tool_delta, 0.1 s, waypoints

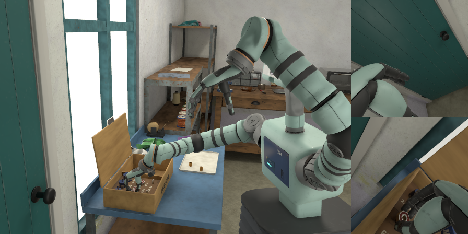R -163 682 1173, 0 100 0, -99 0 17, 15, tips 13 25 105, 18 52 105, 3 52 105. L 91 190 694, 0 100 0, 98 0 19, 81, tips 13 10 103, 18 -89 104, 3 -90 105. Base. Camera 758, 1 28 96, 100 -3 0

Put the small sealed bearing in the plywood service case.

R500500506500500500485t501512497i500493498m500497499 L501500500 B500501500
